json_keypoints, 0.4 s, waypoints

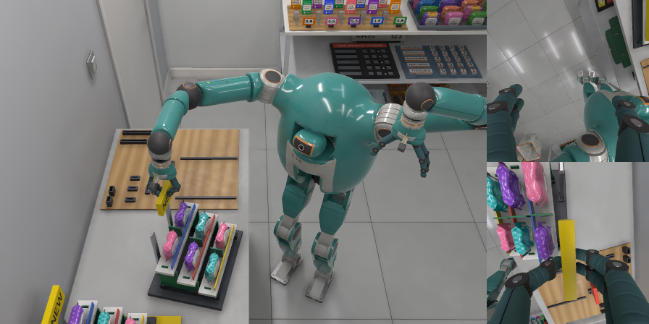R 570 -330 292, 2 -7 -100, 30 -95 7, 11, tips 0 -14 144, 12 14 146, -12 14 146. L 279 323 522, 0 0 -100, 0 -100 0, 126, tips 0 75 145, 12 -74 147, -12 -74 147. Base. Camera 1328 444 1543, -59 -36 -73, -51 86 -1
{"right": {"points": [568.1, -321.5, 411.2, 565.3, -314.8, 290.4, 574.8, -344.6, 292.6], "thumb": [0.0, -14.0, 144.5], "index": [11.5, 14.4, 145.9], "middle": [-11.5, 14.5, 146.1]}, "left": {"points": [279.1, 323.7, 642.1, 278.9, 250.4, 522.3, 279.2, 396.5, 522.0], "thumb": [0.0, 75.1, 145.4], "index": [11.5, -74.1, 146.5], "middle": [-11.5, -74.1, 146.5]}, "base": [0.0, 0.0, 0.000]}

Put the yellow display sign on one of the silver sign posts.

{"right": {"points": [568.1, -321.6, 395.2, 567.1, -320.1, 274.8, 573.2, -339.2, 276.2], "thumb": [0.0, 14.2, 127.8], "index": [11.5, -8.1, 135.0], "middle": [-11.5, -8.7, 134.8]}, "base": [0.0, 0.1, 0.000]}
